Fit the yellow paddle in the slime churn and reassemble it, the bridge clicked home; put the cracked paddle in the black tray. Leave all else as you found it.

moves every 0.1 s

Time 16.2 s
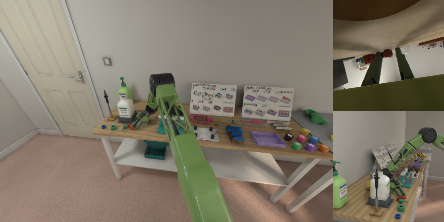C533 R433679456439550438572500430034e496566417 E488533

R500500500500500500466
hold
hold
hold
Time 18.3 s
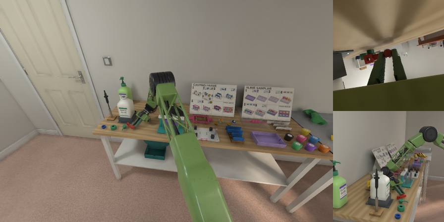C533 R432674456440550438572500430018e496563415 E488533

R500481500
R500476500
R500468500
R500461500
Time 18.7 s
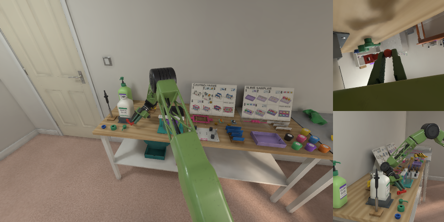C533 R432663456439550438572500430018e497556411 E488533

R501454500
R502454499501499499500
R512469494507498495500
R522489490514497490500
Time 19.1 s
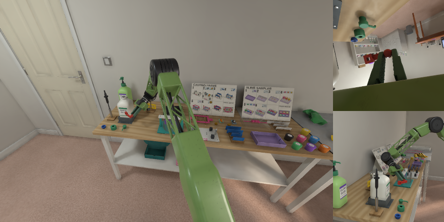C533 R435646455442555440572501431018e500543404 E488533

R525502491518496487500
R521509494520495486500
R519513495521495485500
R519512496521495485500
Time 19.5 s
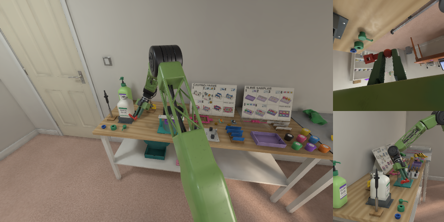C533 R444649451459580456577505437018e501528392 E488533

R519512497521495485500
R519513497521495485500
R518512497521496485500
R518511498521496485500
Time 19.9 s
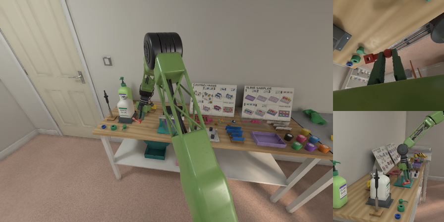C533 R453654450480596481582506444018e498518381 E488533

R518511499521495485500
R517510498520495486500
R514508499517496488500
R511507499515497490500
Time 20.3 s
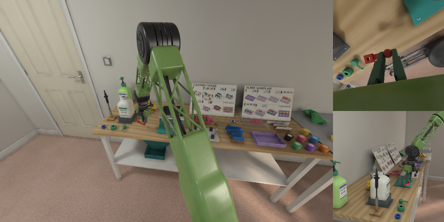C533 R460658449500600509587504451018e494511372 E488533

R510507500513498491500
R509506499512498492500
R508507500511498492500
R507506499510498493500
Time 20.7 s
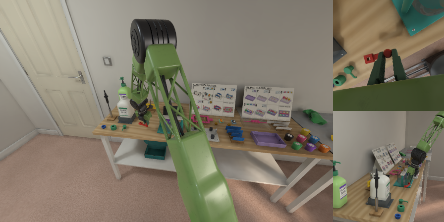C533 R465661449512596527589502454018e491510368 E488533

R507506499509498493500
R508507499509498494500
R508514498508498494500
R508518497507498495500
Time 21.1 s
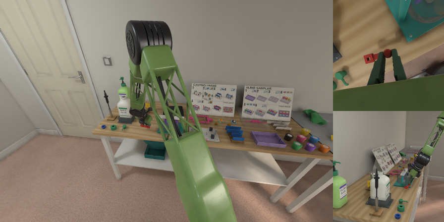C533 R468665448519590539590499457018e487512368 E488533

R505513499505499497500
R502504499
hold
hold
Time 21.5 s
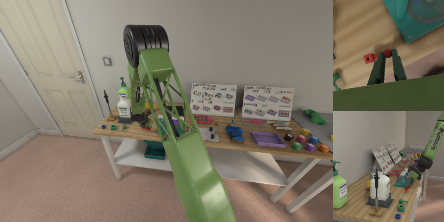C533 R469669448521587544591499458018e485513370 E488533

R500507500501501500500
R500513500502502499500
R500514500
R500511499
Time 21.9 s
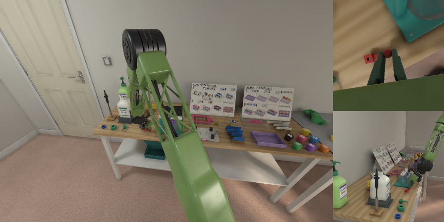C533 R469673448523587545590499457018e483516372 E488533

R501509500
R500507500500500500513
R500503500
hold
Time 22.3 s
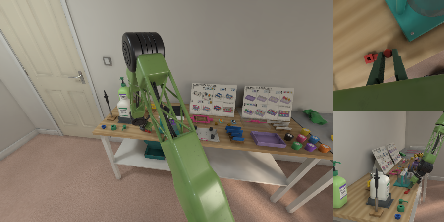C533 R469676448523586545590499457026e482518374 E488533

hold
hold
hold
R499486496
R498472494500499500517
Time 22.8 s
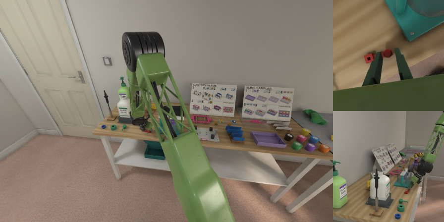C533 R469674447523587545590499457032e482517371 E488533

R505462495498495499500
R513463498495490498500
R515471500494486498500
R513483502493484498500
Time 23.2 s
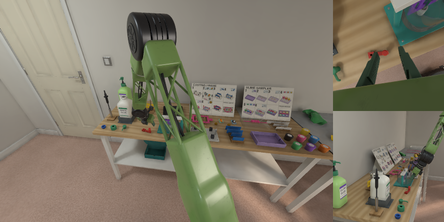C533 R473658446519588543595495470049e491506363 E488533

R512491504493484498500
R511491503493486499500
R510493502493487499500
R509494502494487500500
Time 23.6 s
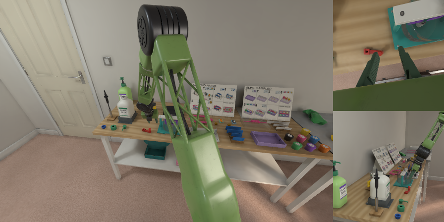C533 R478655447512592536599491492049e499503362 E488533

R509494502494487500500
R509494502494487500500
R509494502495486500500
R510493502495486501500
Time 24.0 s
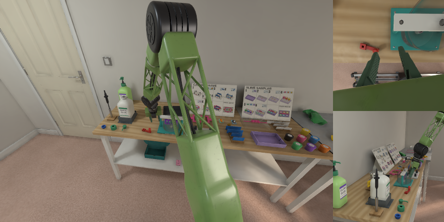C533 R482652448505595530599491513049e506501362 E488533

R510494502495487501500
R510495503496486502500
R510494503496485502500
R511493503496486502500
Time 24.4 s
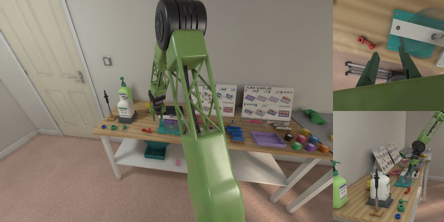C533 R487649449497597524594495534049e512500363 E488533

R510493503497485502500
R512493503498483503500
R513493504498482503500
R514492505499482504500
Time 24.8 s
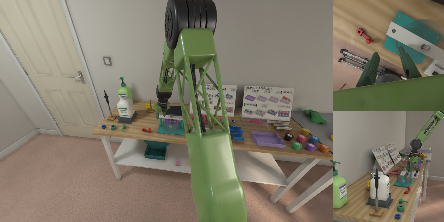C533 R492646450488598518583500556049e519499364 E488533

R514492505501480504500
R516491506502478504500
R518491506502477504500
R519491506503477503500
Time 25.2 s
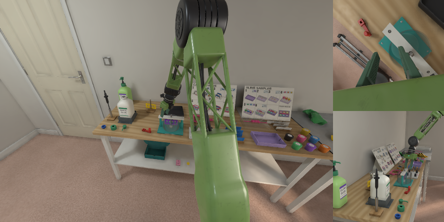C533 R499642453476596514561503579049e527498365 E488533

R519491507504476502500
R522491508504475502500
R525492508503475501500
R526495509501480500500
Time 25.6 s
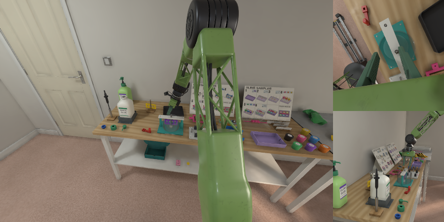C533 R508638456469595509527500596049e535499366 E488533

R526501509499486499500
R519504508499492500500
hold
R501500500
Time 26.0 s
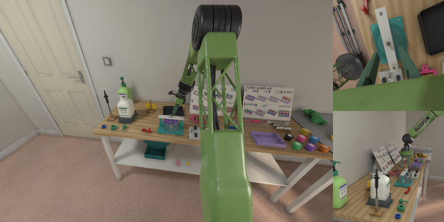C533 R516639459468595504514500599049e540501370 E488533

hold
hold
R497506500
R494515501
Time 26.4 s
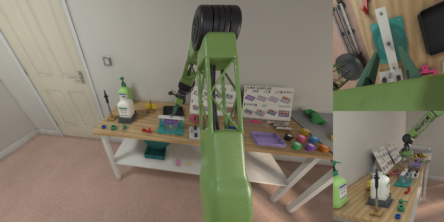C533 R516640459468595504514500599049e539502371 E488533

R492523502
R491526501
R492523501
R494517500
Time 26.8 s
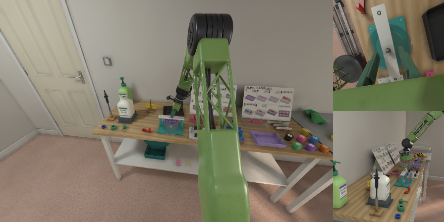C533 R512650460468595504514500599049e537507377 E488533

R497512500
R497509501
R498505500
R499502500
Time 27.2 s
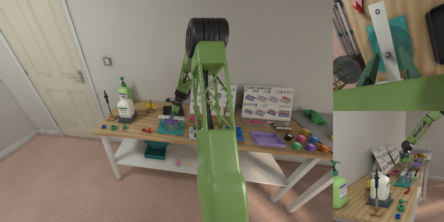C533 R511654460468595504514500599049e536509379 E488533

hold
R500500500500500499460
R500500500500500499460
R500500500500500500460
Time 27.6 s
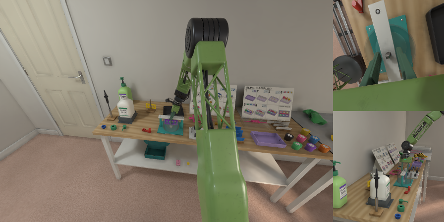C533 R511654460469595504514500599033e536509379 E488533

R500500500500500500467
hold
hold
hold
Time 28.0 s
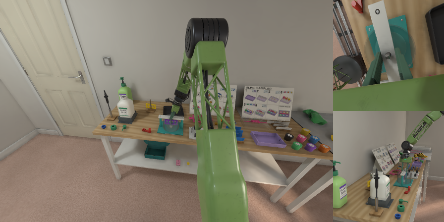C533 R511654460469595504514500599031e536509379 E488533

hold
R500498500
R500495500
R500492500
R500491500
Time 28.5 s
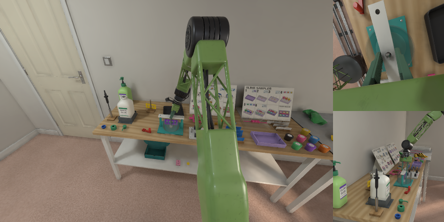C533 R511652460469595504514500599031e536508378 E488533

R500490500
R500486499
R500482500
R499479501
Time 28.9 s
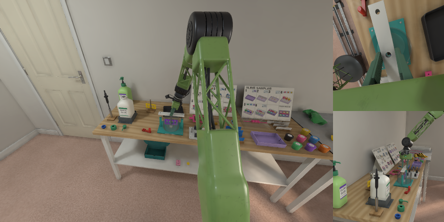C533 R511645460469595504514500599031e536505375 E488533

R495474502500501501500
R488472506500503500500
R475477512500508500500
R462486518500513500500
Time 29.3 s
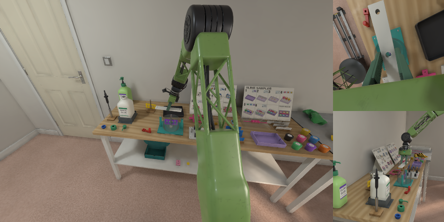C533 R503635464470595507523500597031e533502370 E488533

R456495520500516500500
R455503521500517500500
R455510521500518500500
R456515521501518500500
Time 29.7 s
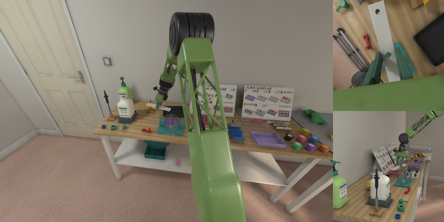C533 R483637473473595514548501588031e522506374 E488533

R457518520501518501500
R460522520501518501500
R462526519500518500500
R463529517500518500500
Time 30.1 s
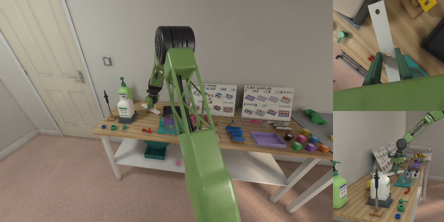C533 R466647482478595521570501572031e509514381 E488533

R467534516501515500500
R474539513501512500500
R484545508500507500500
R493548503
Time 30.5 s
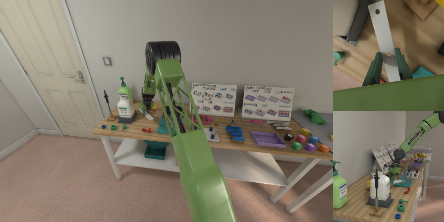C533 R456665486481595524580500560031e498526389 E488533

R499542500
R500532500
R500517500
hold
